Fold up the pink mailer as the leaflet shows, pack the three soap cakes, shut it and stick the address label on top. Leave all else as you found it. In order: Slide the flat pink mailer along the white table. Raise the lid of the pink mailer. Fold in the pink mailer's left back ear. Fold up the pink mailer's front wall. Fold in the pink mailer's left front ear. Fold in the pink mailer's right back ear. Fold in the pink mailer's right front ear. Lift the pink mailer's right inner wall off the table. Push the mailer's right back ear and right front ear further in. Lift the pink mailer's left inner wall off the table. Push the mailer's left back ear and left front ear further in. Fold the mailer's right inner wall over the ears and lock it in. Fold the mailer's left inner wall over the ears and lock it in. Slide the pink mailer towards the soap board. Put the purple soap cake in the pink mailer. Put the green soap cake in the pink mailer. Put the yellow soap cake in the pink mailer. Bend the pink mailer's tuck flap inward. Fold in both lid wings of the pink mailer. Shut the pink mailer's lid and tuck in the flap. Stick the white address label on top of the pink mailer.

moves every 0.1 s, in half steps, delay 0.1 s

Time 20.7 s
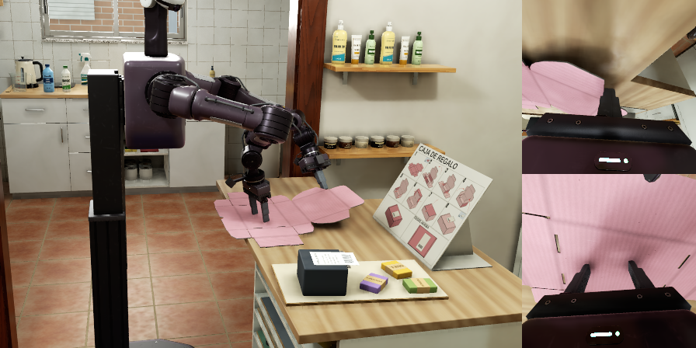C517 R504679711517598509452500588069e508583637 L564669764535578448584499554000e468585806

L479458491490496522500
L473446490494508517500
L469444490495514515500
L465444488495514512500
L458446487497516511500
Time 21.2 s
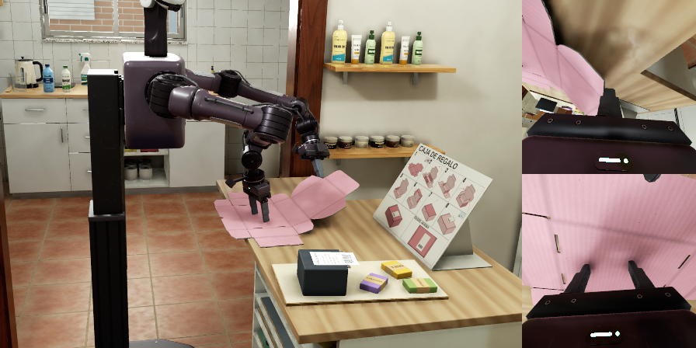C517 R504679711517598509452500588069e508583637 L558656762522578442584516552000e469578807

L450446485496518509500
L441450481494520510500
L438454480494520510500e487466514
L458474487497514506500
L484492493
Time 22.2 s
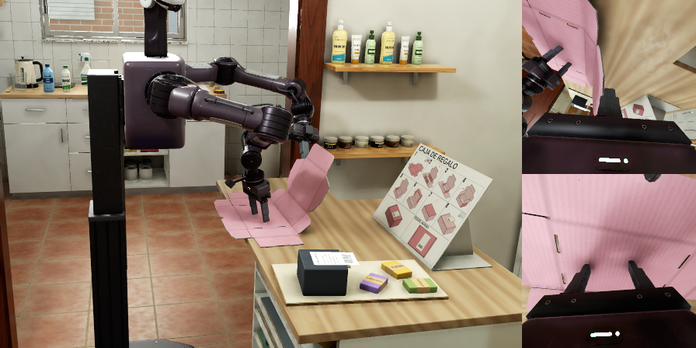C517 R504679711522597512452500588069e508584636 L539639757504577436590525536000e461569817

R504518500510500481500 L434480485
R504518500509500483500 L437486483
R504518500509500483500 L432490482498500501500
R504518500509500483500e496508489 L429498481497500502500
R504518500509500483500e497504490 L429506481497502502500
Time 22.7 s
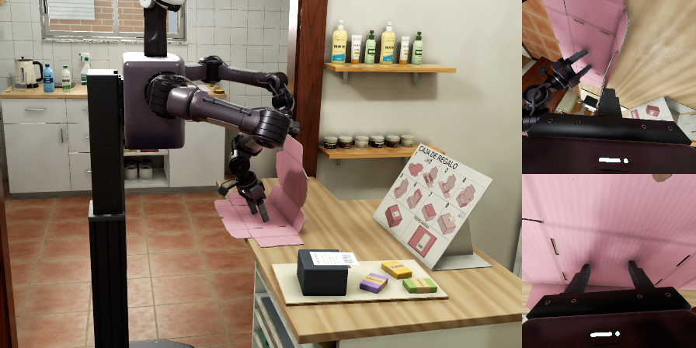C517 R504678711538590521452500588069e506585631 L520634752503576435589527536000e447571827

R503520501509500483500 L433512481
R503520501508500486500 L436518481498500501500
R503520501506500487500 L436522481e460508518
R503520498506500490500 L437526483498500501500e460508514
R503520498503500494500 L446526487e470508513
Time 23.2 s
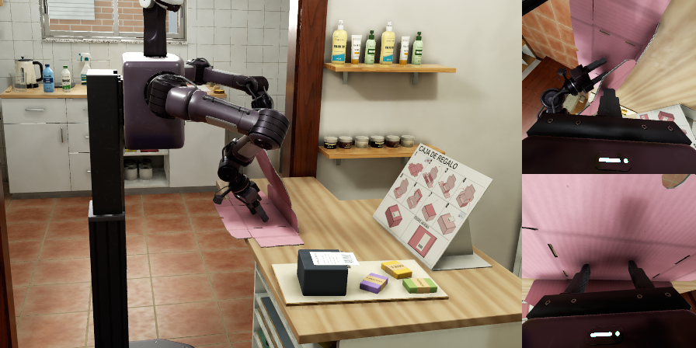C517 R504678711552581528452500588069e506584629 L501638747503575434589528535000e435574832

L457524490498502501500
L468518493
L476514495
L496506500
L515496505
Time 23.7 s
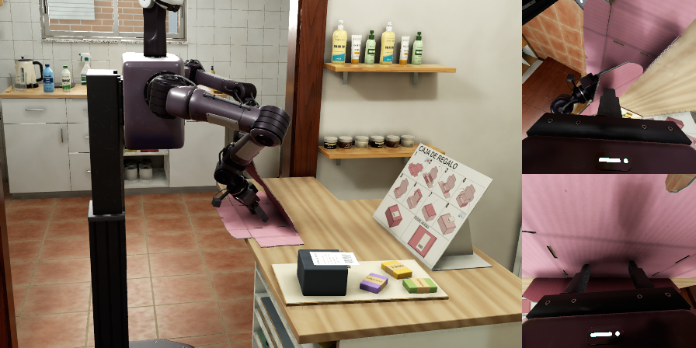C517 R504678711554579530452500588069e506583630 L493642745503574433590528535000e431575834

R503520498498500504500 L529490511
R503520498496500505500 L538488510
R504520500495500507500 L554480513503500501500
R504520500496500509500 L569474516
R504520500495500507500 L569476516502500499500
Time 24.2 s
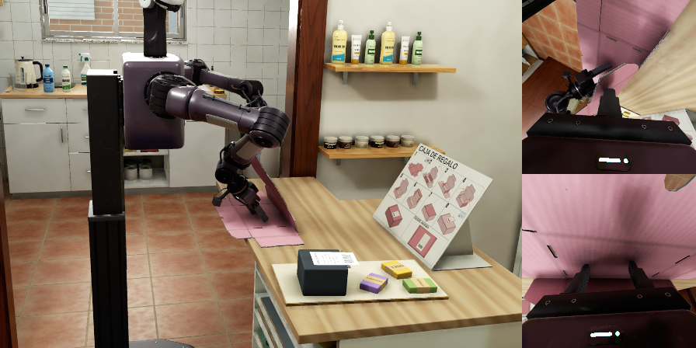C517 R504678711551581528452500588069e506585628 L503638748502575434589528535000e439573831

R504520500495500507500 L564484514
R504520500494500510500 L567492517502500499500e545484474
R504520500494500510500 L573498518
R504520500494500510500 L572502516502500499500
R504520500494500510500 L567506517
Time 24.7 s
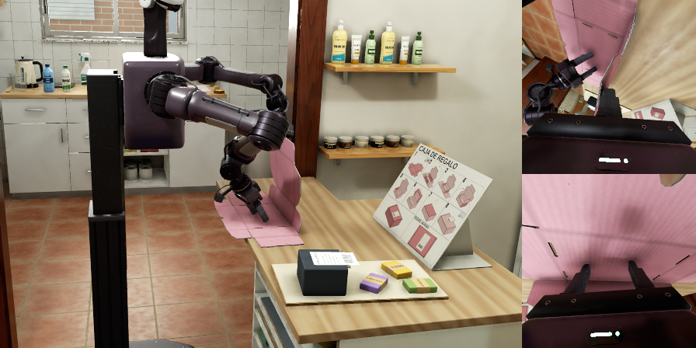C517 R504678711546585525452500588069e505586629 L520635752502575434590528535000e449571826

R504522500494500510500 L567512517502498499500
R504522500493500511500 L567518519
R504522500494500513500 L561524525
R504522500494500513500 L551528533503498501500
R504522500493500511500 L540530542502496503500
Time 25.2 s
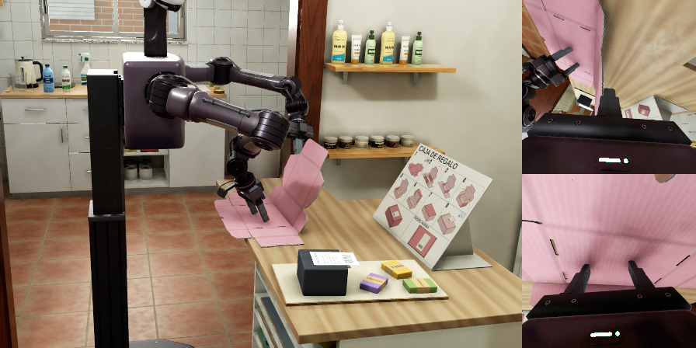C517 R504678711537591521452500588069e506586631 L539639758503576435590527535000e463570815

R503520498493500511500 L531528542500494504500
R503520498494500510500 L517530537499496505500
R503520498495500507500 L504532530498502504500
R503520498495500507500 L488542528495510503500
R503520498494500510500 L475554528492516502500
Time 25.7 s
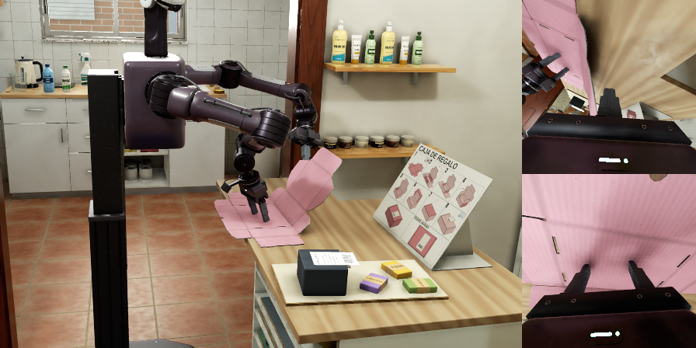C517 R504679711527595515452500588069e507586634 L545649769500575434588531536000e472573804

R503520498494500510500 L466562517494516501500
R503520498495500507500 L459568505495512503500
R503520498496500505500 L452572497495510503500
R503520498498500504500 L453568495498508504500
R503520498499500503500 L470542496
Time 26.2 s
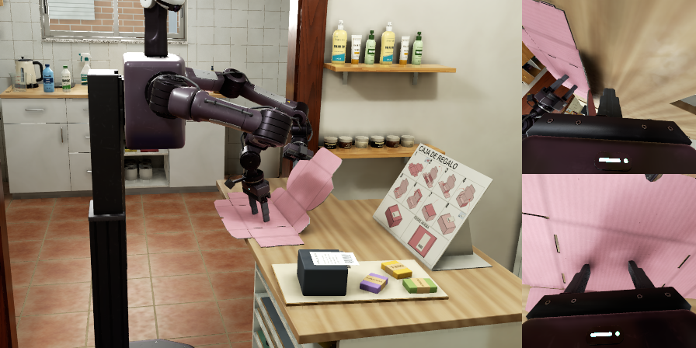C517 R504679711519598510452500588069e508585636 L534667772489571430591535522000e472582802

L490514499
hold
hold
hold
hold
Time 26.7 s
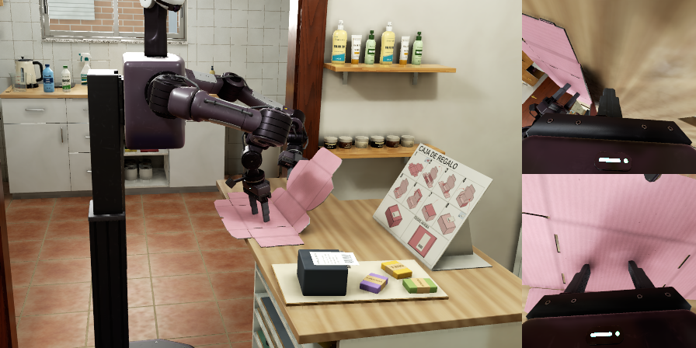C517 R504679711518598510452500588069e508585636 L532671772488571431591536522000e472583802

L501500497
hold
L501502497
hold
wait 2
L476514479499502498500
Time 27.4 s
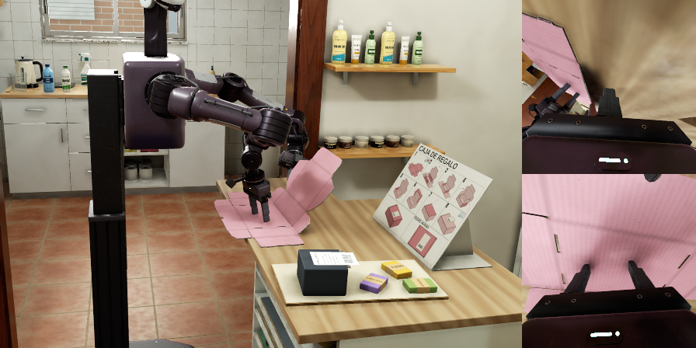C517 R504679711518598510452500588069e508585636 L532671772488571431591536522000e472583802

L456528460497504499500
L456524463497504499500e472510535
L463512473
L466496485501500495500
L465482495504500491500
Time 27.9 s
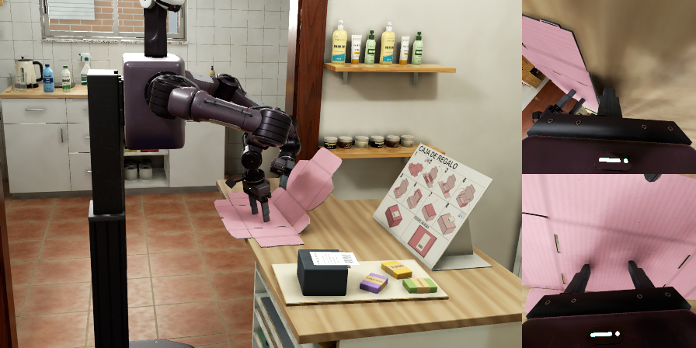C517 R504679711518598510452500588069e508585636 L523676764487570430592535519000e465585810

L465474495504498484500
L464472486505494476500
L468472477506492474500
L474472467506494474500
L481474458506494471500
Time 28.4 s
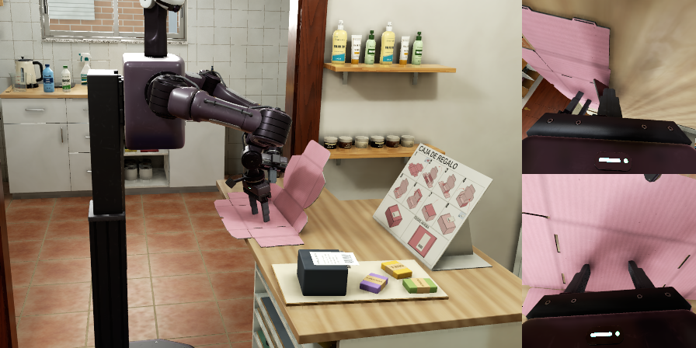C517 R504679711518598510452500588069e508585636 L513669760506575434596515525000e443583828

L487480454506494471500
L495486452506494471500
L501492449506494474500
L507496452504496479500
L514500460503498485500
